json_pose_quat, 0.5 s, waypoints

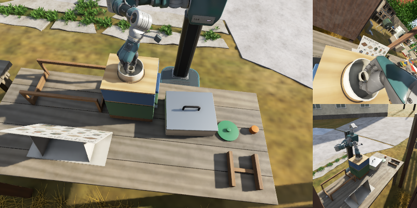R 556 -353 343, 0 -1 -100, 87 -50 0, 17, tips 14 25 124, 15 68 125, 7 45 63, -10 43 56, -22 42 50. Base. Camera 1141 -216 1052, -50 0 -87, -9 99 5
{"arm": {"position": [0.556, -0.353, 0.343], "rotation": [0.003, 0.866, 0.500, -0.001], "gripper": 0.017, "thumb": [0.014, 0.025, 0.124], "index": [0.015, 0.068, 0.125], "middle": [0.007, 0.045, 0.063], "ring": [-0.010, 0.043, 0.056], "little": [-0.022, 0.042, 0.050]}, "base": [0.000, 0.000, 0.000]}

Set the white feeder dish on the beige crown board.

{"arm": {"position": [0.555, -0.352, 0.339], "thumb": [0.014, 0.024, 0.124], "index": [0.015, 0.069, 0.125], "little": [-0.021, 0.042, 0.050]}}
